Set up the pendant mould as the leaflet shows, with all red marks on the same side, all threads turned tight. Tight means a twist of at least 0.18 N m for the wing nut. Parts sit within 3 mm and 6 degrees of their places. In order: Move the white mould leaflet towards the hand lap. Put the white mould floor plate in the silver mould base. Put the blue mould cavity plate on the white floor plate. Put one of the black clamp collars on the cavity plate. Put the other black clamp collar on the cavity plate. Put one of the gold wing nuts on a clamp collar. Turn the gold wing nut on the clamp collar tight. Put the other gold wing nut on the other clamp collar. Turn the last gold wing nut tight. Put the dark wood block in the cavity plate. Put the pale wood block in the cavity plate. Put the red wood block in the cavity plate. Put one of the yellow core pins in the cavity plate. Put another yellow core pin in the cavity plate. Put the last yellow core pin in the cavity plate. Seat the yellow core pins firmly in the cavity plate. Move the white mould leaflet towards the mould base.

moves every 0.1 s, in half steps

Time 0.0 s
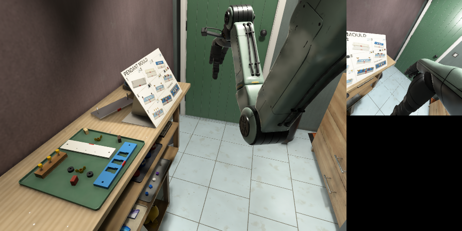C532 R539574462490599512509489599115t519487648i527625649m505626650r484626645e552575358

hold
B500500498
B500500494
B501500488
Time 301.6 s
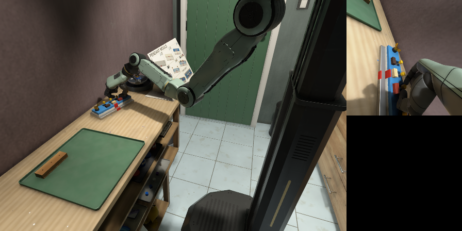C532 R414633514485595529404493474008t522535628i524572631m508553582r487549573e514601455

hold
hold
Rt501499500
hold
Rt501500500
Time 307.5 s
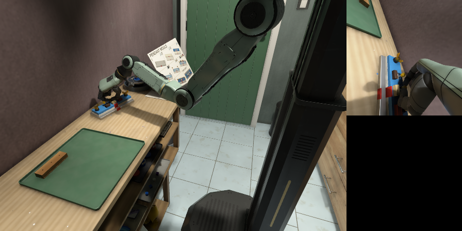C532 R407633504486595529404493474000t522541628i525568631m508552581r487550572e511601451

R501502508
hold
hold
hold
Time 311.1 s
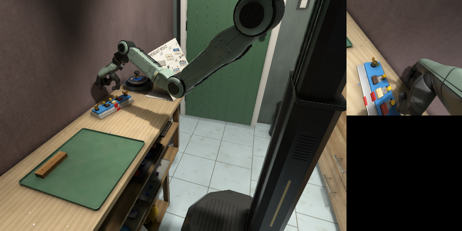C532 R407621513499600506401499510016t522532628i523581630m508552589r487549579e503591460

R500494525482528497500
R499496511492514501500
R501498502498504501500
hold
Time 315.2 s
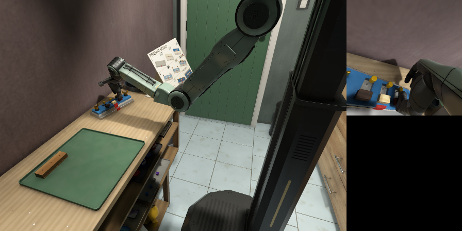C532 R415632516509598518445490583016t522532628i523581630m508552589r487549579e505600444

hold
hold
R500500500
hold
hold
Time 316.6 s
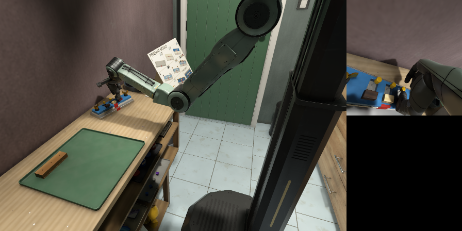C532 R414632513509598518445490583016t522532628i523581630m508552589r487549579e504599443

R479500494
R480500498
R491500503
R500500506
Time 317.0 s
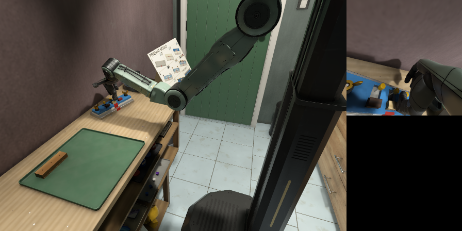C532 R410632513509598518445490583016t522532628i523581630m508552589r487549579e501597444

R503500508
R504500505
hold
R500500500
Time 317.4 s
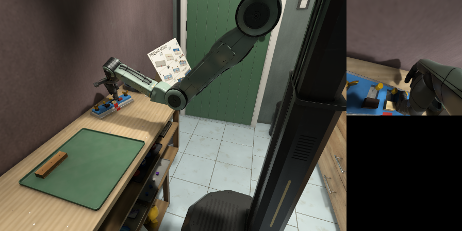C532 R411632514509598518445490583016t522532628i523581630m508552589r487549579e501597444

hold
hold
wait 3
R501496497
R501492496
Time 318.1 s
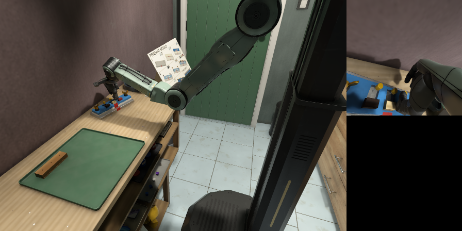C532 R411631513509598518445490583016t522532628i523581630m508552589r487549579e501597444

R501480497499494498500
R504468501499486496500
R508476504495470491500
R510490505493452485500
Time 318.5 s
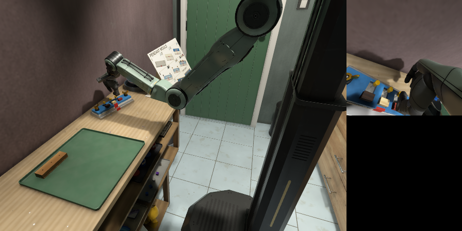C532 R412626513511598517431495572016t522532628i523581630m508552589r487549579e502597446

R513496506494446481500
R512496504494444481500
R511496503496444482500
R514498504499446484500
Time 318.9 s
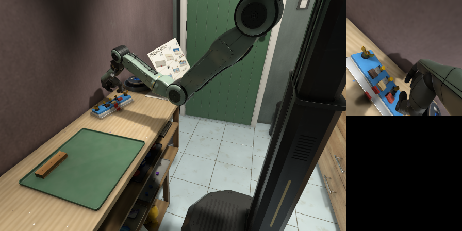C532 R415626514517596521408508537016t522532628i523581630m508552589r487549579e503596451

R511508503499454485500
R509518501500464487500
R505528503500480494500
R503534501499494498500
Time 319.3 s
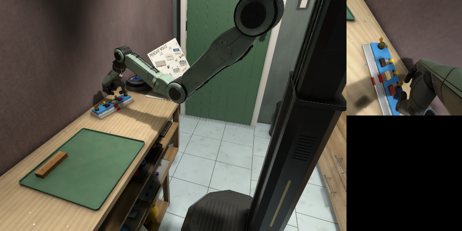C532 R416630515519595526402515516016t522532628i523581630m508552589r487549579e503595454

R502524499
hold
hold
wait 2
R503500497
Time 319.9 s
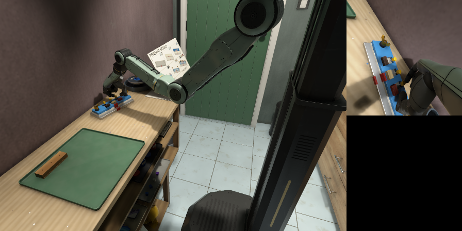C532 R416632515519595525402515516016t522532628i523581630m508552589r487549579e504595454

R505500496
R505500496
R505500496
hold
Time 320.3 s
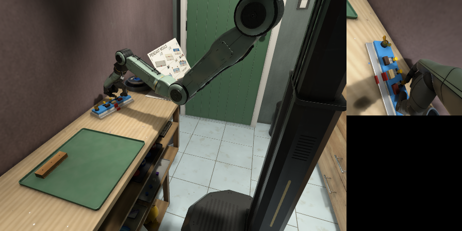C532 R418632514519595525402515516016t522532628i523581630m508552589r487549579e505596453

R502500499
hold
hold
hold
hold
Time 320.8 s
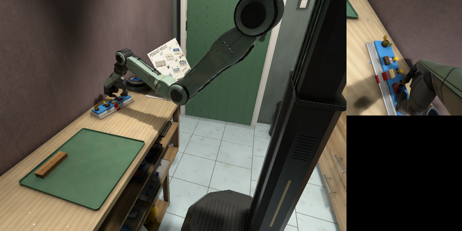C532 R418632514519595525402515516016t522532628i523581630m508552589r487549579e505597453

hold
hold
hold
hold
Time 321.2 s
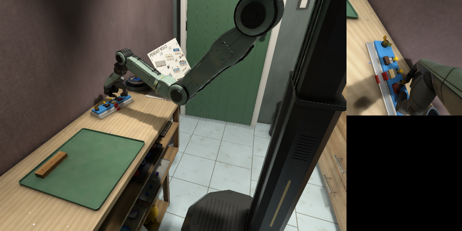C532 R418632514519595525402515516016t522532628i523581630m508552589r487549579e505597453

hold
hold
hold
R498500501
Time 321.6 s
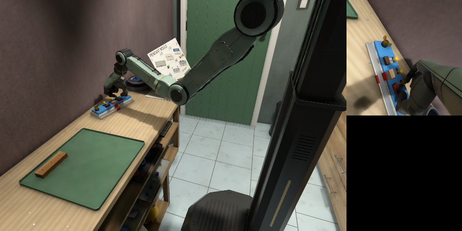C532 R418632514519595525402515516016t522532628i523581630m508552589r487549579e505597453

R496500501
R494500496498494501500
R492500490496488501500
R494502489494486500500
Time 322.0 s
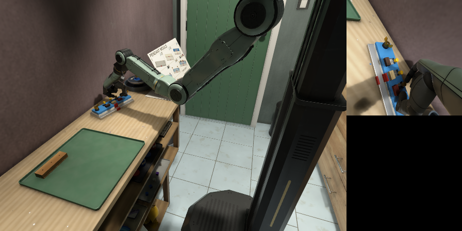C532 R416632513517595525402515511016t522532628i523581630m508552589r487549579e505596454

R498502488492484501500
R503502489489482499500
R505502490489482499500
R508500491492484501500
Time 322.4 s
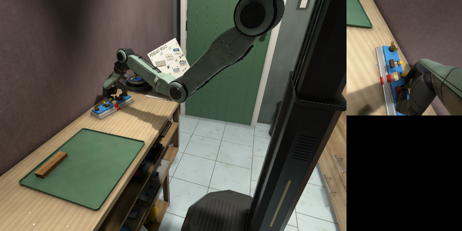C532 R417633511515597521401516497016t522532628i523581630m508552589r487549579e505595456

R508500493496486499500
R507500496
R505500503498498501500
R504500505
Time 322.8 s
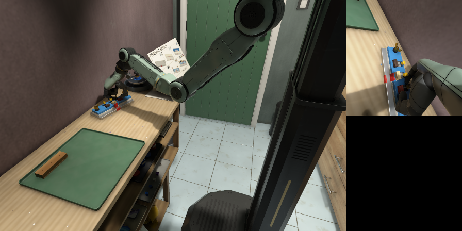C532 R418633510513597519402515490016t522532628i523581630m508552589r487549579e506595457

R504500505
hold
hold
hold
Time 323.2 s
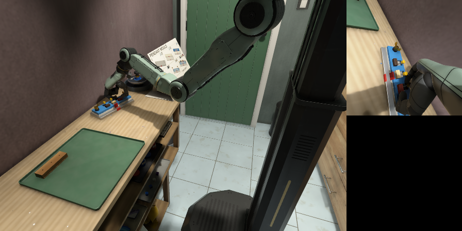C532 R419633510513597519402515490016t522532628i523581630m508552589r487549579e506595457

R501500502
hold
hold
hold
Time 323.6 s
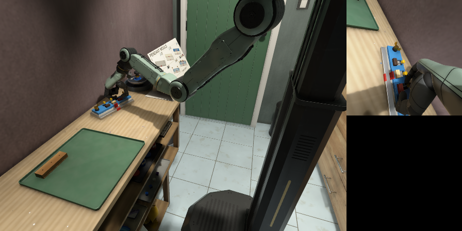C532 R419633511513597519402515490016t522532628i523581630m508552589r487549579e506595457

hold
R501500502
R501500504
hold
R501500502
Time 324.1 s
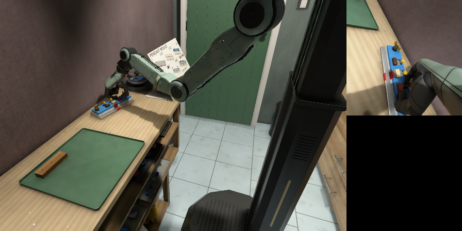C532 R419633511513597519402515490016t522532628i523581630m508552589r487549579e506595457

hold
hold
hold
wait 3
R497498499
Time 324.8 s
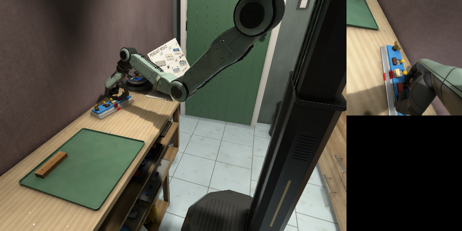C532 R419633511513597519402515490016t522532628i523581630m508552589r487549579e506595457

R497496497
R499488496
R499480498t500501500i500498500
R500476500t500505500i500495500
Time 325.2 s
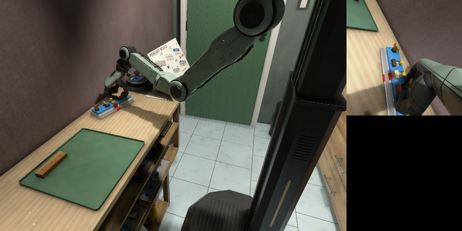C532 R418631511513597519402515490016t522532628i523581630m508552589r487549579e505594458

R498478501
R489486497504500501500i500495500
R475494495507498502500i500495500
R470500493509498503500t500501500i500495500
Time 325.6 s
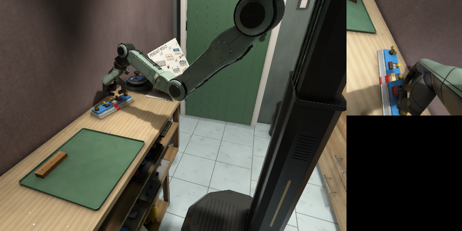C532 R416627510512597522402515490008t522537628i524574631m508552589r487549579e503593457

R468502494510498505500t500502500i500495500
R472506492508496506500t500503500i500495500
R475508494508498504500t500503500i500496500
R486506496505500503500t500503500i500498500
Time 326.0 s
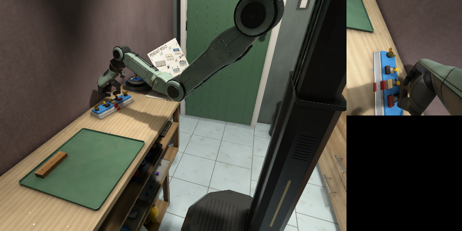C532 R409628509509596528401512489002t522539629i524568631m508552589r487549579e502593455

Rt500504500
Rt500504500
R500500500t501500500
Rt501501499i501497499m500500499r500500499
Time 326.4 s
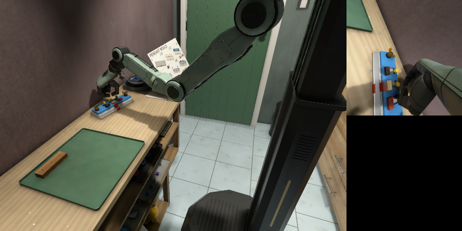C532 R409629509508595529401512490000t522542629i524568631m508552589r487549579e502593455

Rt500501500i500500499m500500501r500500501
Ri500499500
Rt500502500i500501500m500500501r500500501
hold
Rt500501500
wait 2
R500508500
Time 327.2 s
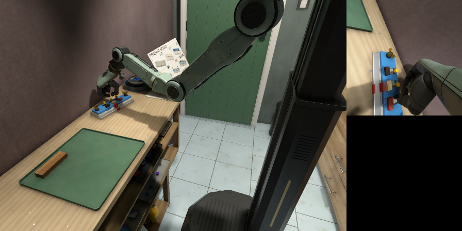C532 R409629509508595529401512490000t523545628i525567630m508552590r487549580e502593455

R500518500
R502520499
R500516500
R500510500
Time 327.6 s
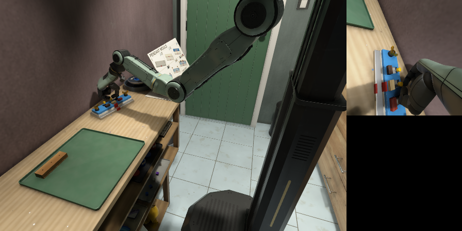C532 R409632509508595529401512490000t523545628i525567630m508552590r487549580e502594454

R500506500
R499504498
R498502494
R498500494
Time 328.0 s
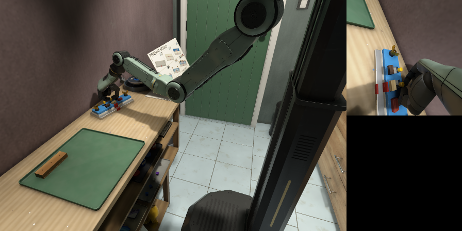C532 R408633509508595529401512490000t523545628i525567630m508552590r487549580e502594454

R500498494
hold
hold
hold
